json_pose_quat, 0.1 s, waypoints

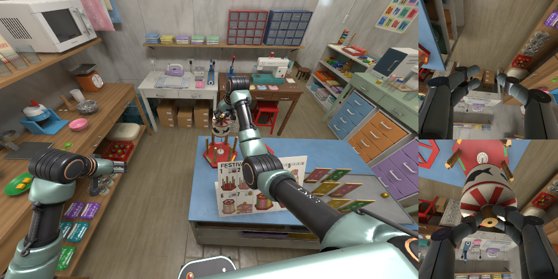R 720 -162 335, 40 10 -91, -19 98 2, 12, tips 0 -15 144, 12 14 146, -12 14 146. L 482 308 315, 50 0 -87, 0 100 0, 26, tips 0 22 145, 12 -21 147, -12 -20 146. Base. Camera 133 -5 804, 68 -10 -73, -15 -99 0
{"right": {"position": [0.720, -0.162, 0.335], "rotation": [0.207, -0.092, 0.973, 0.031], "gripper": 0.012, "thumb": [0.000, -0.015, 0.144], "index": [0.012, 0.014, 0.146], "middle": [-0.012, 0.014, 0.146]}, "left": {"position": [0.482, 0.308, 0.315], "rotation": [0.257, -0.001, 0.967, -0.002], "gripper": 0.026, "thumb": [0.000, 0.022, 0.145], "index": [0.012, -0.021, 0.147], "middle": [-0.012, -0.020, 0.146]}, "base": [0.000, 0.000, 0.000]}

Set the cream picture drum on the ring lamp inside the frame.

{"right": {"position": [0.719, -0.166, 0.335], "rotation": [0.207, -0.092, 0.973, 0.033], "gripper": 0.000, "thumb": [0.000, 0.015, 0.128], "index": [0.012, -0.009, 0.135], "middle": [-0.012, -0.011, 0.135]}, "left": {"position": [0.484, 0.303, 0.315], "rotation": [0.256, -0.001, 0.967, 0.000], "index": [0.012, -0.022, 0.146], "middle": [-0.012, -0.021, 0.146]}, "base": [0.000, -0.001, -0.001]}
